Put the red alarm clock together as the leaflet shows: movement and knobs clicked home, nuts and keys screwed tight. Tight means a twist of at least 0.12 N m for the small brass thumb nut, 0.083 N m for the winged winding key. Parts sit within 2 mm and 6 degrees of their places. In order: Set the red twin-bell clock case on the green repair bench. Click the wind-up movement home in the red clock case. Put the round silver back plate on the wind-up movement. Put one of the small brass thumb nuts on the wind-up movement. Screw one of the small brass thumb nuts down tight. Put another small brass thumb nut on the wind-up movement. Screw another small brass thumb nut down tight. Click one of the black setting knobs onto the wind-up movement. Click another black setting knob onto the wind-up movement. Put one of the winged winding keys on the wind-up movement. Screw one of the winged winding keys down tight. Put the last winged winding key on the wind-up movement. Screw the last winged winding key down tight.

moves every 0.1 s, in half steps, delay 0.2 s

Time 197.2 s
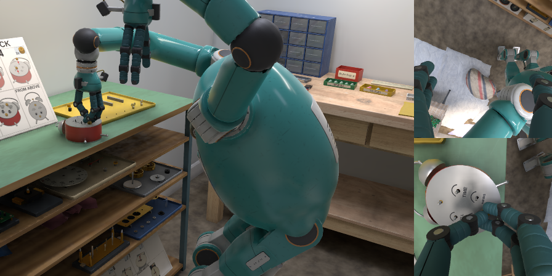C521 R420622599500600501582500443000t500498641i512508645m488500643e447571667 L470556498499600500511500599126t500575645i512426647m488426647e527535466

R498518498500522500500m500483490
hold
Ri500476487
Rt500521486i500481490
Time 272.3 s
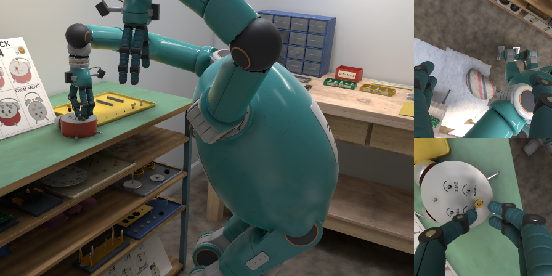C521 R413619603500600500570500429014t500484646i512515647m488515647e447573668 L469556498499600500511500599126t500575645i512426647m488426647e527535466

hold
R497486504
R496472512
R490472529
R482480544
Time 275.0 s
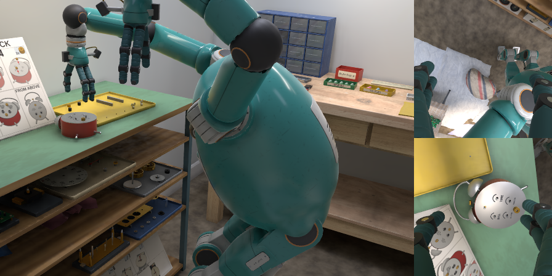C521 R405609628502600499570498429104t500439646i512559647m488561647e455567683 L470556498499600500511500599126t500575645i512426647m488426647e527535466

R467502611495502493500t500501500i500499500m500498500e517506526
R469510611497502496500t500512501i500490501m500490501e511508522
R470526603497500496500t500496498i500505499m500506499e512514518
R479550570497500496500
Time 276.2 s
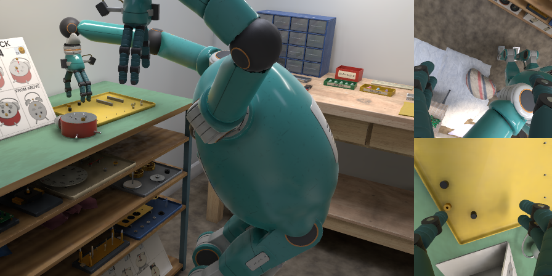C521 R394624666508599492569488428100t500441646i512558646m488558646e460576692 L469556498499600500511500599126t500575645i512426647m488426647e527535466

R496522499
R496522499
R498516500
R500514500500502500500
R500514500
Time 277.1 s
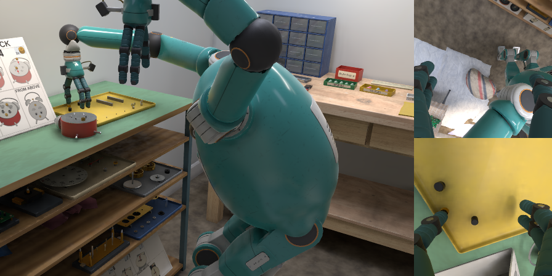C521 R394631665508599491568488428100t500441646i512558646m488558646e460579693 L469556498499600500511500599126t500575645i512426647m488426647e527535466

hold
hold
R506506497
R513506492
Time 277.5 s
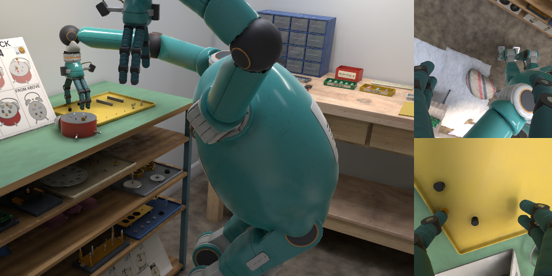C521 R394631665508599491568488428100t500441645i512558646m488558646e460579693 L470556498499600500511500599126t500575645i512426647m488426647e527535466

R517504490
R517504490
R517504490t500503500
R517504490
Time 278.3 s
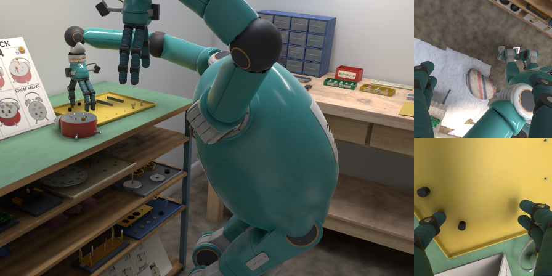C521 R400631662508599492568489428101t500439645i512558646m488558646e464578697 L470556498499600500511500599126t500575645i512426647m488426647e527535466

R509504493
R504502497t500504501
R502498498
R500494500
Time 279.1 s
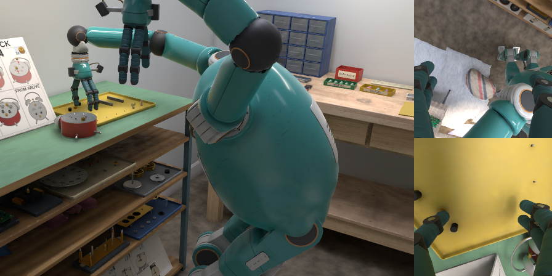C521 R402628661508599491568488428097t500444646i512558646m488558646e464577697 L469556498499600500511500599126t500575645i512426647m488426647e527535466

hold
R494492503502502500500t500504500i500495500m500495500
R487486508504504503500t500513500i500488500m500487500
R482488514505504505500i500488500
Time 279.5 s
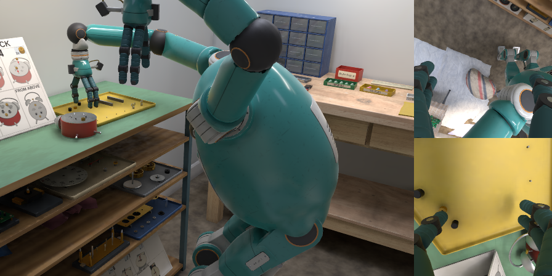C521 R402628661509599491568487428099t500441645i512558646m488558646e464577697 L469556498499600500511500599126t500575645i512426647m488426647e527535466

R478494517505504505500i500488496m500487496
R475498519505506505500t500504500i500488490m500488489
R475500519505508505500t500503499i500486485m500486485
R475500519505506505500t500505495i500488488m500489488
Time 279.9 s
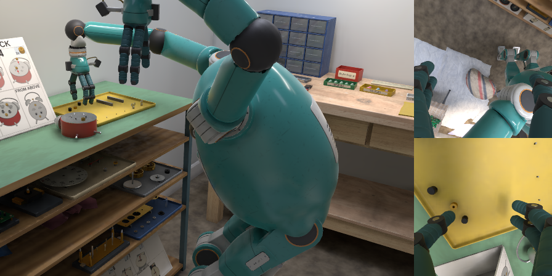C521 R397625664505600494566492425073t500453645i512543645m488543645e462576695 L470556498499600500511500599126t500575645i512426647m488426647e527535466

R473500519505506505500t500508491i500489493m500489493
R476500517505506505500t500510488i500490498m500490498
R480500516505504505500t500511488i500489499m500489499
R487500508t500509492i500494499m500495500
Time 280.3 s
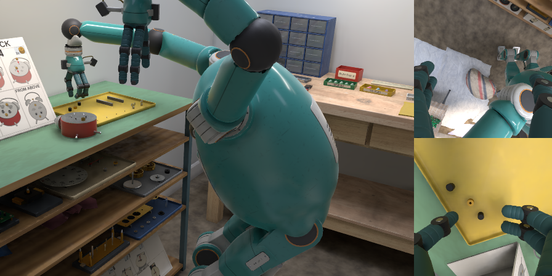C521 R392625668502600498562497422050t500461639i512528631m488528631e461576693 L469556498499600500511500599126t500575645i512426647m488426647e527535466

Rt500507496i500494500m500495500
Rt500506499i500497500
Rt500505500
R500502502t500507500
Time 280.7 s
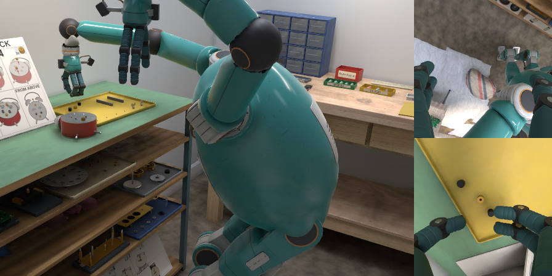C521 R389625669500600500562500421030t500472629i512519631m488519631e460576692 L469556498499600500511500599126t500575645i512426647m488426647e527535466

R500514500
R500528500t500505500
R500530500t500502499i500497499m500497499
R500522500t500501500i500499500m500499500
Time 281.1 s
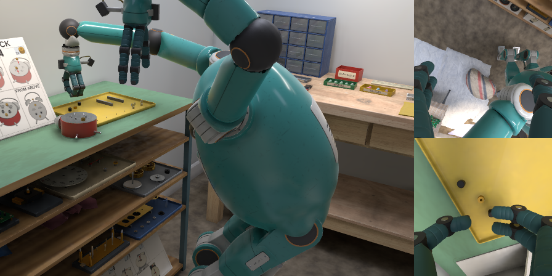C521 R389627670500600500562500421023t500479629i512518631m488518631e460577692 L470556498499600500511500599126t500575645i512426647m488426647e527535466

R500512500t500502499i500498499m500498499
Rt500501500i500501500m500501500e500494500
hold
Rt500500501
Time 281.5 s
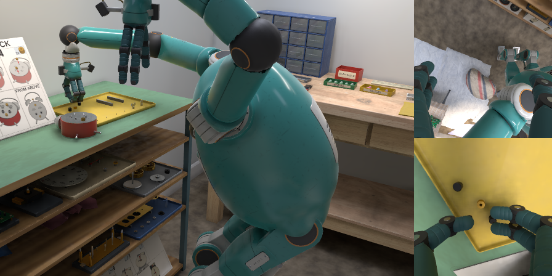C521 R389632670500600500562500421019t500481629i512517630m488517630e460578693 L469556498499600500511500599126t500575645i512426647m488426647e527535466

R500500500500496500500
R500500498500466500500
R502500498500432500500
R504500499500414500500
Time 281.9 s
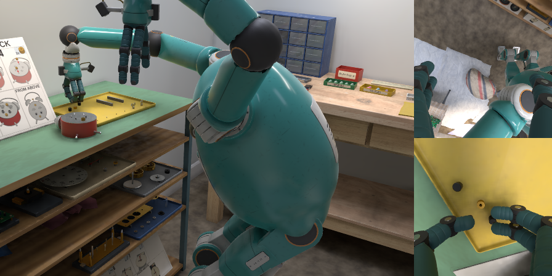C521 R389631670500600500565500424020t500481630i512518630m488518630e460578693 L469556498499600500511500599126t500575645i512426647m488426647e527535466

R504500499500410500500
R503500496500410500500e504500503
R503500496500412500500
R502500498500444500500
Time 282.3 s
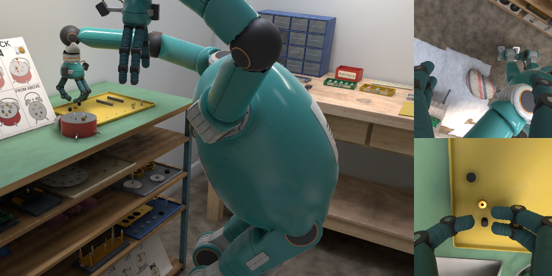C521 R390631669500600500597500477020t500481630i512518630m488518630e460579693 L469556498499600500511500599126t500575645i512426647m488426647e527535466

R500500500500478500500
hold
hold
R499506510
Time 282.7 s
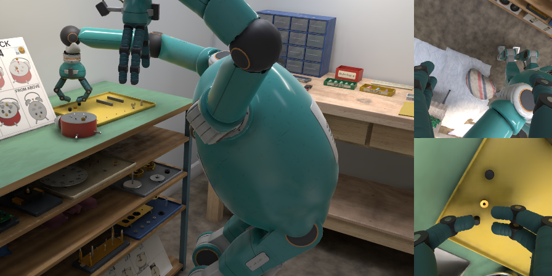C521 R390632669501600500599499511020t500481630i512518630m488518630e460579693 L469556498499600500511500599126t500575645i512426647m488426647e527535467

R498514518500500502500
R498518514
R499520506500502500500
R500522500501502496500
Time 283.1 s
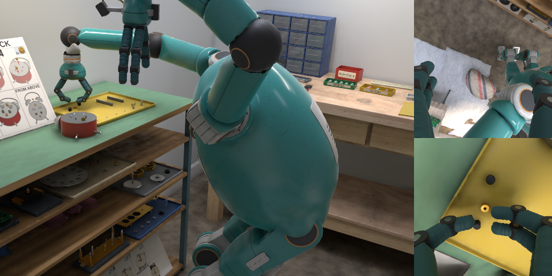C521 R390633671500600500599500511020t500481630i512518630m488518630e461580694 L469556498499600500511500599126t500575645i512426647m488426647e527535467

R500522500501500492500
R500520500
R500514500
R500508500500500498500
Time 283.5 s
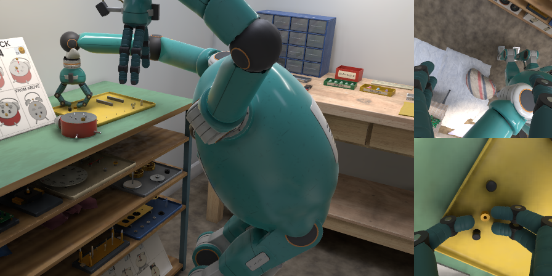C521 R390638671503600500599497510020t500481630i512518630m488518630e460582693 L469556498499600500511500599126t500575645i512426647m488426647e527535466

hold
hold
Rt500504501i500496501m500496501
hold
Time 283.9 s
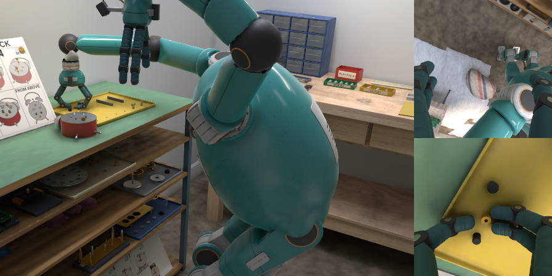C521 R390639671504600500599496510019t500482629i512518630m488518630e459583692 L470556498499600500511500599126t500575645i512426647m488426647e527535466

Rt500504501i500495500m500495500
Rt500503501i500495500m500495500
Ri500495500m500495500
Rt500502501i500495500m500495500
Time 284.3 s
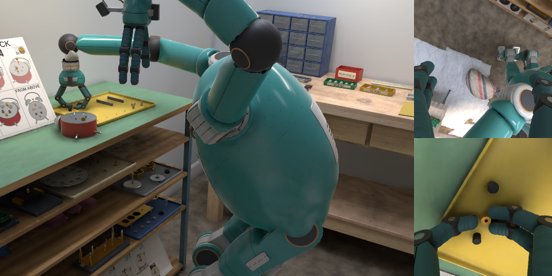C521 R390639671504600500599496510009t500486629i512512631m488512631e459583692 L470556498499600500511500599126t500575645i512426647m488426647e527535466

Rt500503501i500495500m500495500
Ri500495500m500495500
Rt500499500i500499500m500499500
Rt500500499i500499499m500499499
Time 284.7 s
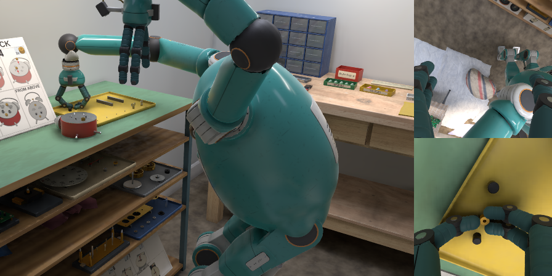C521 R390639671504600500599496510002t500488629i512508631m488508631e459583692 L470556498499600500511500599126t500575645i512426647m488426647e527535466

Rt500502498i500499498m500499498
Rt500502499
Rt500503499i500498499m500498499
hold
hold
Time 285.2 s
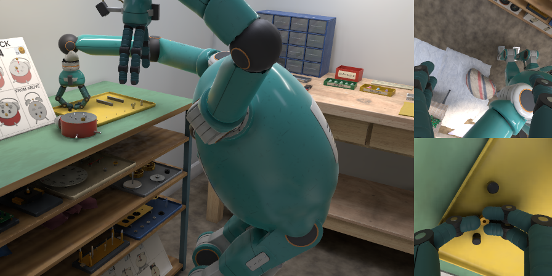C521 R390639671504600500599496510002t500488628i512508630m488508630e459583692 L470556498499600500511500599126t500575645i512426647m488426647e527535466

R500482500500504500500e504486501
R500458500500510500500e502476498
R500432498500528502500e502468498
R504420488500548502500e503462496
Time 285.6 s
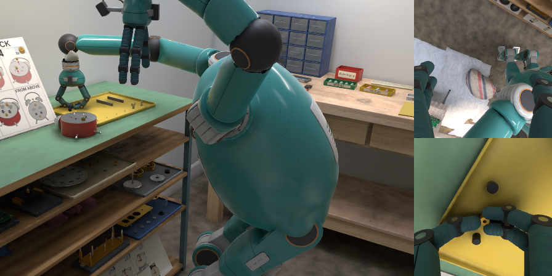C521 R390635672504600500600496507002t500489628i512508630m488508630e459580692 L469556498499600500511500599126t500575645i512426647m488426647e527535466

R509422461500564500500
R515440431500576500500
R519470414502582500500
R520488408502584502500
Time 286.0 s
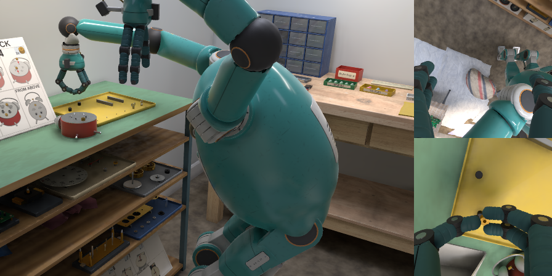C521 R392620663503600499593497463002t500489628i512508630m488508630e459573690 L470556498499600500511500599126t500575645i512426647m488426647e527535466

R518498406500584502500e487490478
R519500404500584502500e485488474
R521500402500582500500e478494465
R521500400500580500500e477492459
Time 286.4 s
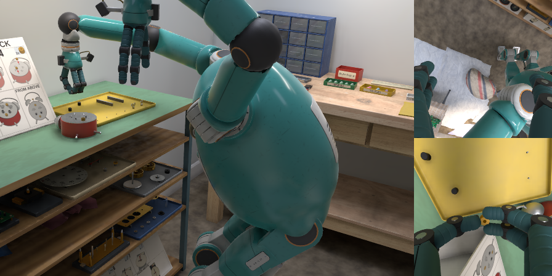C521 R396618643500600499554499416002t500489628i512508630m488508630e456571686 L469556498499600500511500599126t500575645i512426647m488426647e527535466

R520502410500568500500
R516502423500552500500
R511508449500534500500
R506512471500522500500
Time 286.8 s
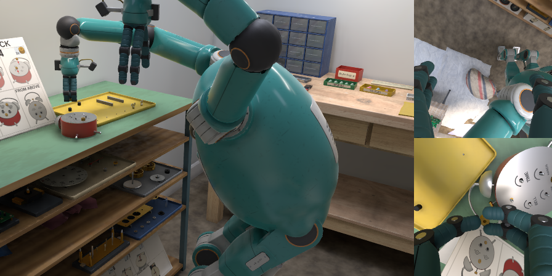C521 R400618625500600500511500401002t500489628i512508630m488508630e452570677 L469556498499600500511500599126t500575645i512426647m488426647e527535467

R502510486
hold
hold
hold
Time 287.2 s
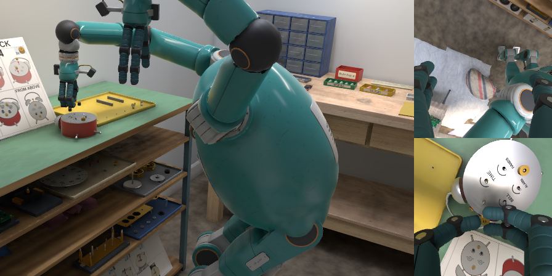C521 R401620619500600500497500400002t500489628i512508630m488508630e450571675 L469556498499600500511500599126t500575645i512426647m488426647e527535467

R510504501
R520510501
R516514500500498498500
R506516501
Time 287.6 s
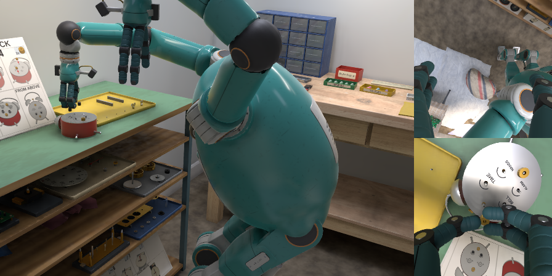C521 R403622620500600500498500400002t500489628i512508630m488508630e451571676 L469556498499600500511500599126t500575645i512426647m488426647e527535466

R500514500
R500510500
R500508500
R500506500
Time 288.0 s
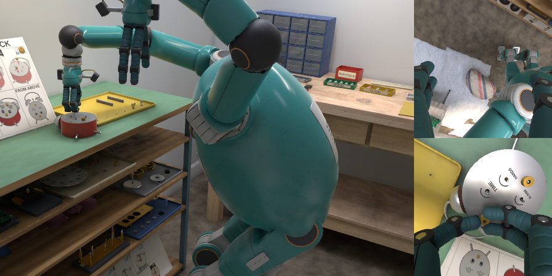C521 R404624620500600500498500400002t500489628i512508630m488508630e451573677 L469556498499600500511500599126t500575645i512426647m488426647e527535466

R500506500
R500506500
hold
hold
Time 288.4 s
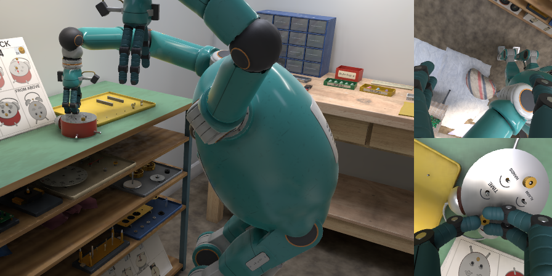C521 R404625620500600500498500400002t500489628i512508630m488507630e451573677 L469556498499600500511500599126t500575645i512426647m488426647e527535466

hold
R500502500
R500504500
hold
hold
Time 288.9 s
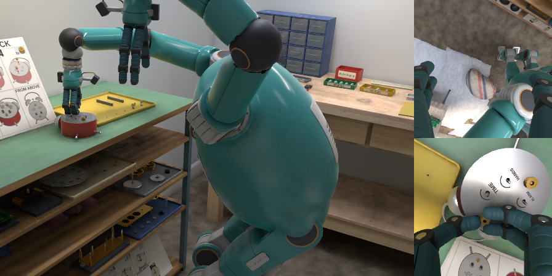C521 R404626620500600500498500400001t500489628i512507630m488507630e451574677 L469556498499600500511500599126t500575645i512426647m488426647e527535466

Ri500497499m500498499
Rt500499500i500501500m500501500
Rt500495500i500506500m500506500
Rt500492502i500510501m500510501
Rt500493501i500510500m500510500
hold
Ri500503500m500503500
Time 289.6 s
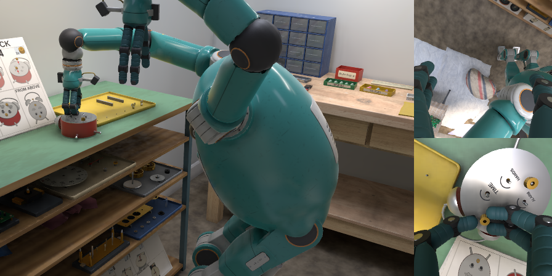C521 R404626620500600500498500400016t500482630i512515631m488515631e451574677 L469556498499600500511500599126t500575645i512426647m488426647e527535466

hold
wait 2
R500488500
R500474500
R500462500
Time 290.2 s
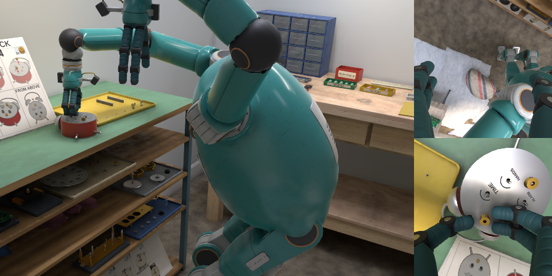C521 R404625620501600500498500400021t500480630i512518631m488518630e451573677 L469556498499600500511500599126t500575645i512426647m488426647e527535466

R500460500
R500472500
hold
hold
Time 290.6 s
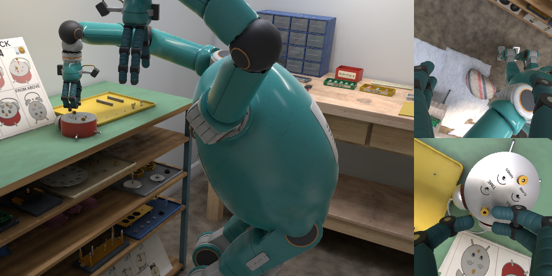C521 R404618620500600500498500400021t500480630i512518631m488518630e451570676 L470556498499600500511500599126t500575645i512426647m488426647e527535466

hold
Rt500498502i500502502m500502502
Rt500488511i500513511m500514511
Rt500467518i500534518m500534518
Rt500456515i500544515m500544515
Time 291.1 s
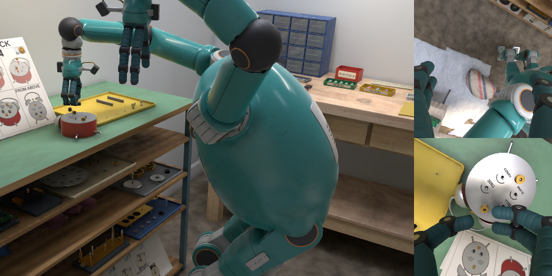C521 R404618620500600500498500400027t500477633i512521634m488521634e451570676 L469556498499600500511500599126t500575645i512426647m488426647e527535466

Rt500460506i500539506m500539506
Rt500474499
Rt500486497i500514497m500514497
hold
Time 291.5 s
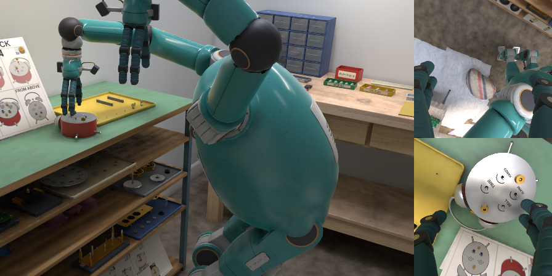C521 R404618620500600500498500400122t500429647i512568648m488568648e451570676 L469556498499600500511500599126t500575645i512426647m488426647e527535466

hold
R498502500500472500500t500511500i500491500m500491500e502494500
R498504500500446502500t500513500i500488500m500487500
R498502498500436502500t500512500i500488500m500488500
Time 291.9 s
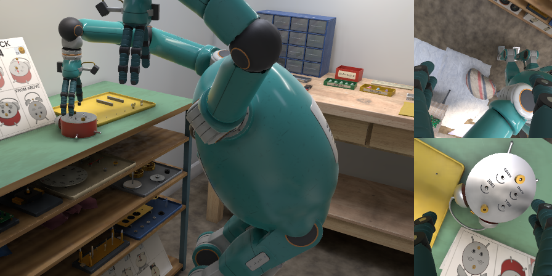C521 R403618620500600500512500401121t500431646i512568647m488568647e451570676 L469556498499600500511500599126t500575645i512426647m488426647e527536466

R496502497500436500500t500508499i500489499m500489499
R496500497500438500500t500506500i500489500m500488500
R499500496500438500500t500506500i500488500m500488500
R501500496500438500500t500506500i500488500m500487500
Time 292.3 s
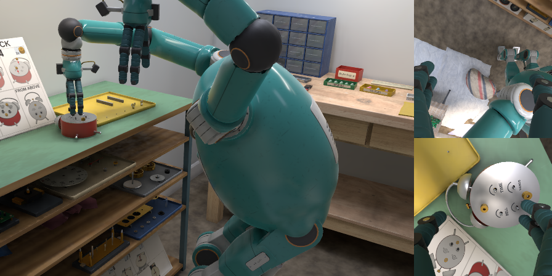C521 R403618619500600500556500417094t500442646i512554647m488553646e451571676 L469556498499600500511500599126t500575645i512426647m488426647e527536467

R501502496502438500500t500507500i500488500m500488500e499498496
R499500496502438500500t500508500i500488500m500488500
R501498496500436500500t500508500i500488500m500488500
R503502496500438500500t500509500i500488500m500488500
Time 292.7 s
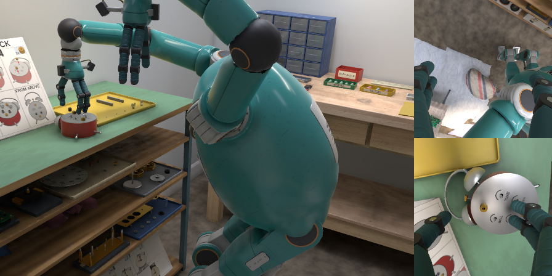C521 R403618618500600500585500447076t500449646i512542647m488541647e450571675 L469556498499600500511500599126t500575645i512426647m488426647e527535466

R503500496500438500500t500509500i500488500m500488500
R503500496500438500500t500509500i500488500m500488500
R504500499500436500500t500511500i500488500m500488500e500500502
R504500499500436500500t500512500i500488500m500488500
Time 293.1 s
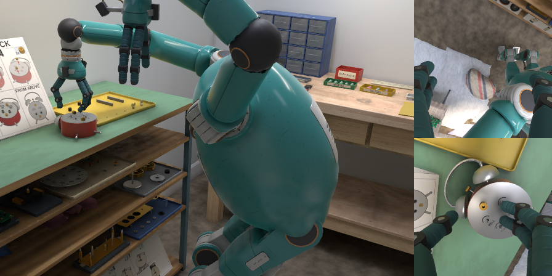C521 R403618618500600500600500491052t500459646i512528647m488527647e450573675 L469556498499600500511500599126t500575645i512426647m488426647e527535466

R504500499500438500500t500512500i500495500m500495500
R506502499502438500500t500513500i500495500m500495500
R506500499502438500500t500513500i500496500m500497500e501496504
R506500501500438500500t500503499i500497499m500497499
